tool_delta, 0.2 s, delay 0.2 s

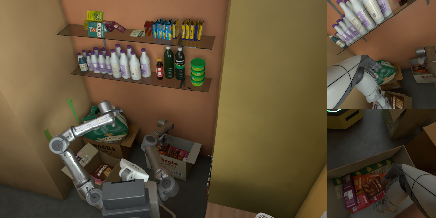R -46 1849 1580, 63 78 6, -76 63 -16, 39, tips 12 13 134, 16 89 136, 7 47 80, -11 43 71. L -398 1285 1323, 0 100 0, 9 0 -100, 104, tips 9 10 133, 25 -112 135, 6 -113 135, -11 -113 131. Camera 2164, -3 67 74, 100 5 0

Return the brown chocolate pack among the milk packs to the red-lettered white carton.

R504455444500501500499t500500500i500499500m500500500r500500499 L500500500500500500500
